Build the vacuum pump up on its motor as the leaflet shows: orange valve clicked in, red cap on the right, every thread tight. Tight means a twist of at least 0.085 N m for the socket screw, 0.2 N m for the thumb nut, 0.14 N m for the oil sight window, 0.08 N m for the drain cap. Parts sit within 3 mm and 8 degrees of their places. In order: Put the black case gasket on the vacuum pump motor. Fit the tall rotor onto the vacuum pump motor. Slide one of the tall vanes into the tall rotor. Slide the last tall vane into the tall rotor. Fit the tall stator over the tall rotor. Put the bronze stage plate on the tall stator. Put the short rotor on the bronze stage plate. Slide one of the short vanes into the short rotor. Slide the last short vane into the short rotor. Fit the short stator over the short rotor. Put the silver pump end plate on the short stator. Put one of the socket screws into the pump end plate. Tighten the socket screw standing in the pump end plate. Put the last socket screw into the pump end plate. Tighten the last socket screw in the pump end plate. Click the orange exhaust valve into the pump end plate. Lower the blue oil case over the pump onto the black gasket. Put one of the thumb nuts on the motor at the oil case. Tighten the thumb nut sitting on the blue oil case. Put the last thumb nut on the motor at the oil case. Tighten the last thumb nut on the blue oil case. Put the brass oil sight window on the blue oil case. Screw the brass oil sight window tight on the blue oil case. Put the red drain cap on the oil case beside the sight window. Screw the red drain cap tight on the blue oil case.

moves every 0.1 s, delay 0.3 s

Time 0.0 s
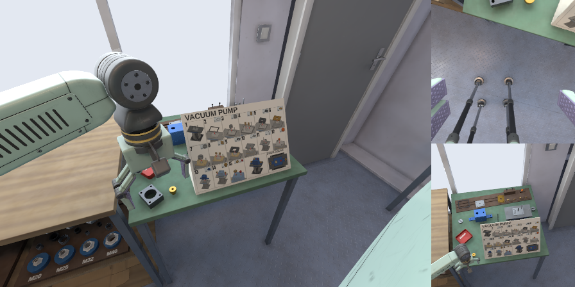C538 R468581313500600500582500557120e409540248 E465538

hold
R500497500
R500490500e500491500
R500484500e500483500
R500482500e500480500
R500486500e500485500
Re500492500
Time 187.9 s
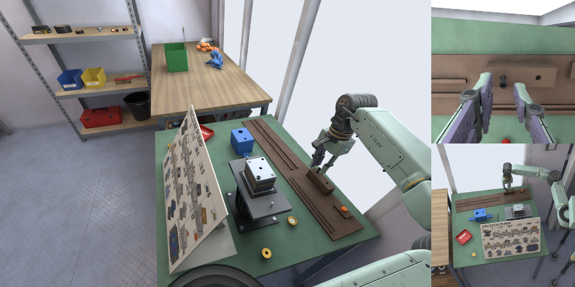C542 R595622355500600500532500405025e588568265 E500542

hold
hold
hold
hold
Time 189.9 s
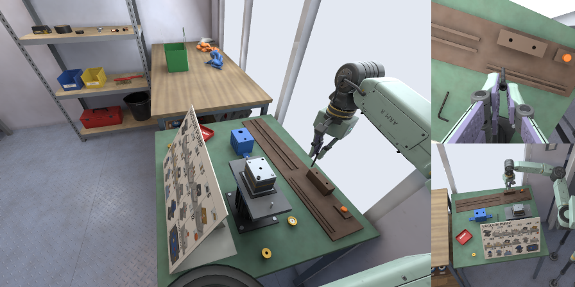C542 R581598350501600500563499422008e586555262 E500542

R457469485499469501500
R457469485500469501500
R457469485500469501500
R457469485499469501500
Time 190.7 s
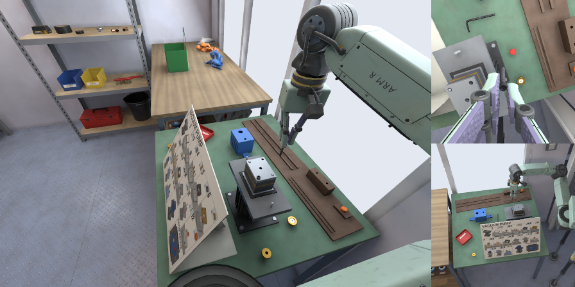C542 R545572337500600500600500499008e583545262 E500542

R489499497500492501500
R495503499500496501500
R498501500
hold
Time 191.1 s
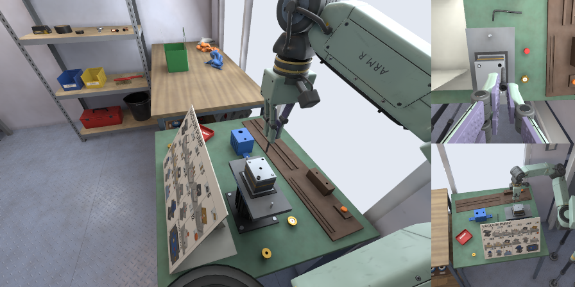C542 R535565334501600500597499524008e581542266 E500542

hold
R500509500498500499500
R501517500497500499500
R500517501497500499500
R500511501
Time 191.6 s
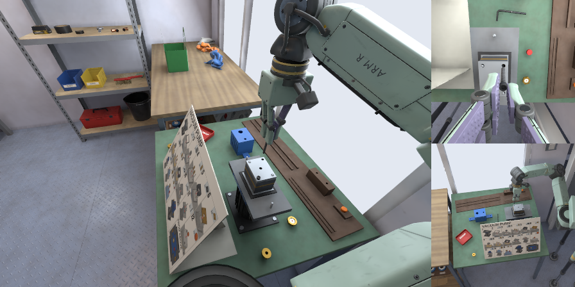C542 R534566334500600500597500526008e581543266 E500542

R500506500
hold
R500500500
hold
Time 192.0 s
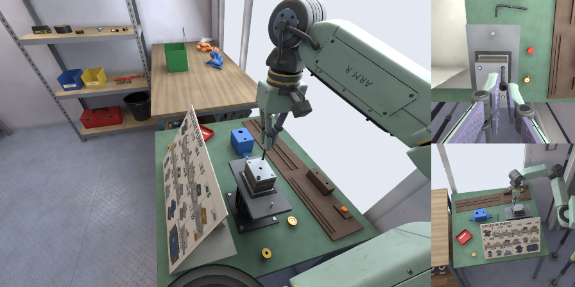C542 R534572334501600496597500526008e582545267 E500542

R500500500
R501504499
R502507499
hold
R501502500
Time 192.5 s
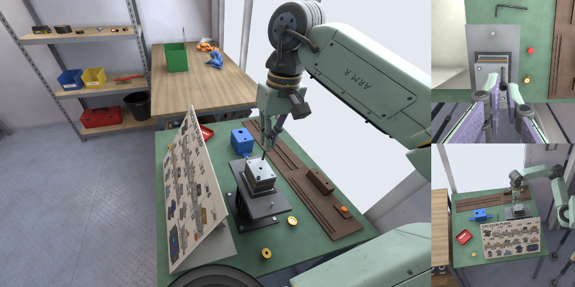C542 R534572334501600497597500526008e582545267 E500542

hold
R500500500
R500501500
R499505501
R499509501
R499510501
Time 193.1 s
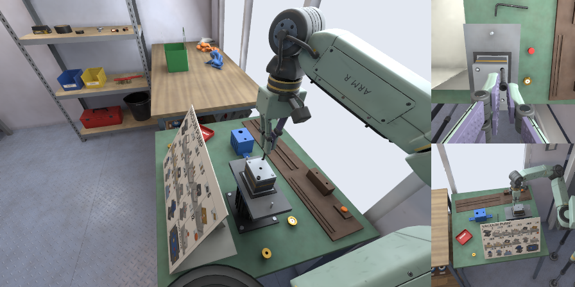C542 R535574333501600497597500526008e583547267 E500542

R499508501
hold
R500501500
hold
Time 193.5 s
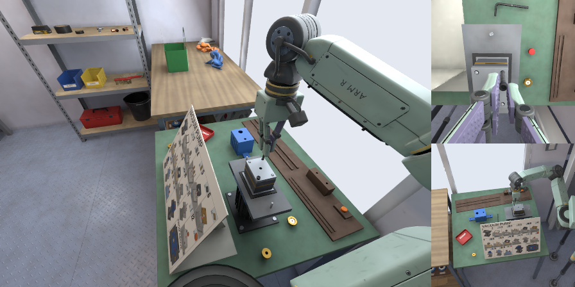C542 R534577334501600497597500526008e583548267 E500542

hold
R500503499
R501505499
R501505499
hold
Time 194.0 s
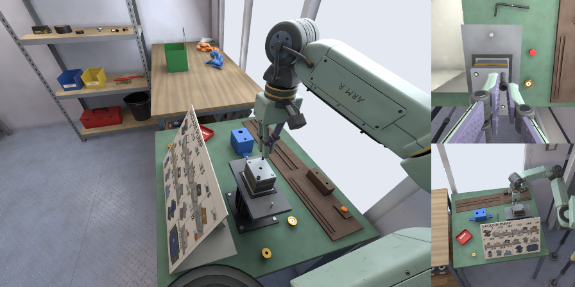C542 R534578334501600497597500526008e583549267 E500542

hold
hold
R499508500e499492493
R499516500e499488488
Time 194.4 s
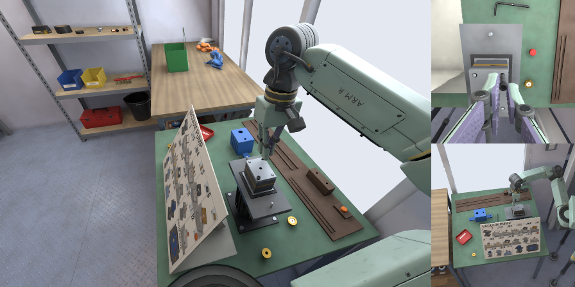C542 R534580334501600497597500526008e584550267 E500542

R500517500e500493491
R500512500
R500507500
hold
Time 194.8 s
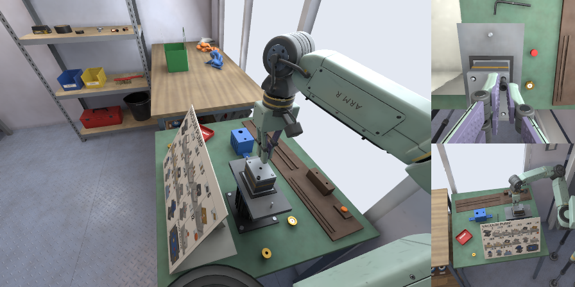C542 R534584334501600496597500526008e583547265 E500542

hold
R499501500500524499500
R498501500501549499500e493477488
R497501500502561499500e494482490
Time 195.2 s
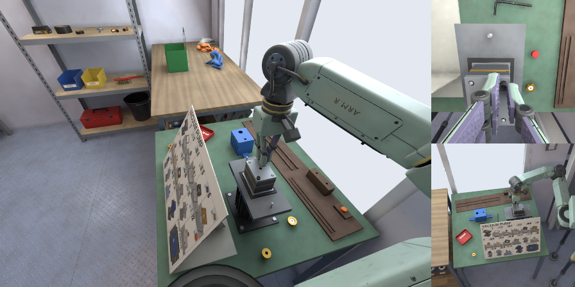C542 R534586334501600497597500526008e584548264 E500542

R497501501502562498500e497491495
R498501501501561499500e499498500
R498501502501563499500e500499500
R499501503501562500500e499498500
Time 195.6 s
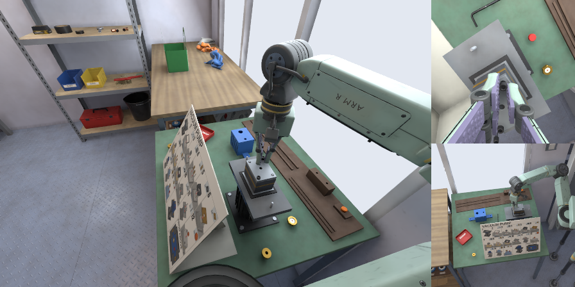C542 R533586334500600498592499462008e582541261 E500542

R499501503501561500500e500499500
R500501503501563500500e501503502
R501501503501561499500e499498500
R502501503500561500500e499499500
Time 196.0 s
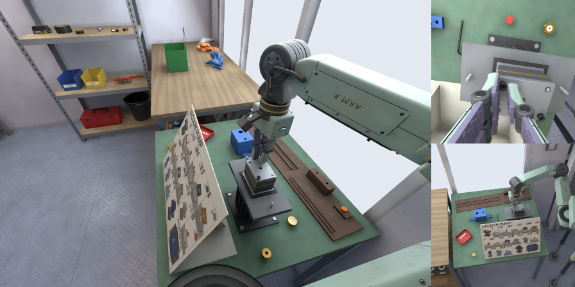C542 R532586335500600499528499404008e581540261 E500542

R502501503500561500500e500501501
R503501502500561500500e500501501
R503501502500562499500e501502500
R504501501500561499500e501501499
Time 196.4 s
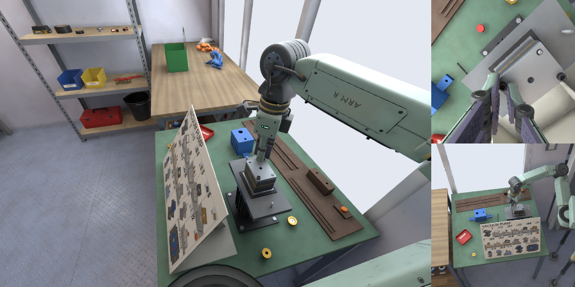C542 R532586336499600500444499417008e581540261 E500542

R504500500500561500500e500499497
R504500499500562500500e501501498
R503500499500561500500e502504499
R503500498500561500500e500499497
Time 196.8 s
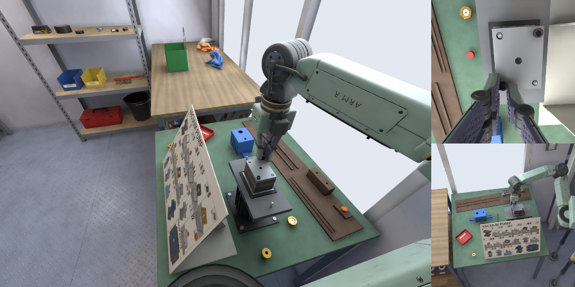C542 R533586337500600500400500491008e581541261 E500542

R503500498500560500500e500499497
R502500497499562500500e501501497
R502500497499563500500e500499497
R501500496500563500500e501502498
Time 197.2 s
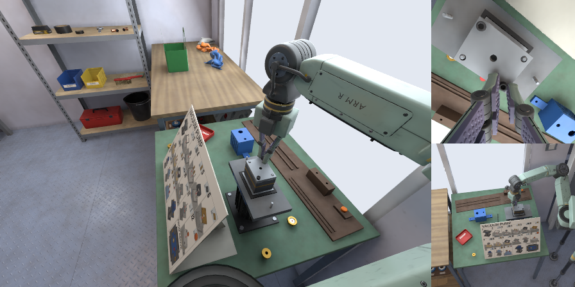C542 R535586336500600501429499570008e582541260 E500542

R500500497500561499500e502504499
R499500497499561500500e500500499
R499500497499558500500e498494497
R499500498500538500500
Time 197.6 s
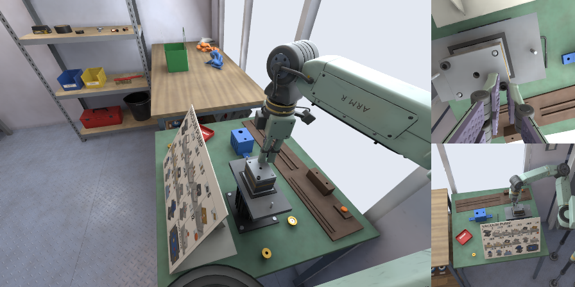C542 R535586335500600501510499600008e582541258 E500542

R500500499500515500510
R500500500500503500507
hold
hold
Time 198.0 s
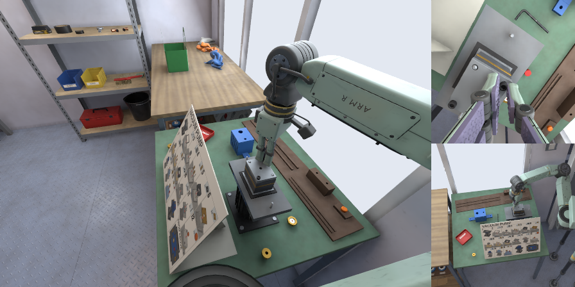C542 R535586334500600500569500573008e582540257 E500542

hold
hold
R501500501500475500500
R501500502500451500500e509526513
R501500504499439500500
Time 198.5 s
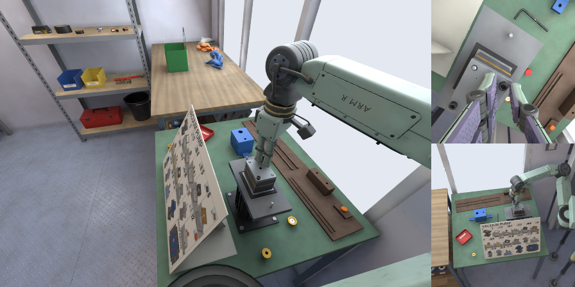C542 R535586334500600500570500572015e581539257 E500542

R501500504500440500500e503513510
R500500504500438500500e500502504
R500500503500438500500e499500503
R499500503500440500500e499499503
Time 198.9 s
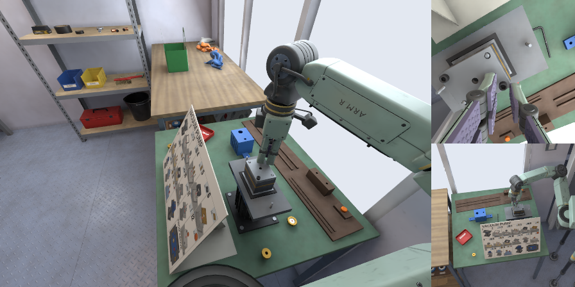C542 R535586335500600500512500599015e584547261 E500542

R498500502500440500500e499502506
R497500502500440500500e499499503
R497501501500439500500e499500503
R497500501501440500500e499500502
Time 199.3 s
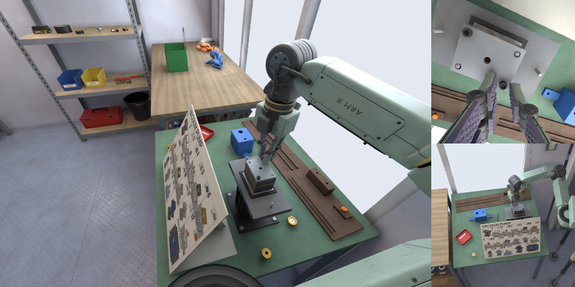C542 R535586336500600500431500572015e584548263 E500542

R496499500501440500500e499499502
R496500499500439500500e500502503
R497500498500439500500e500499500
R498500498500440500500e501502500
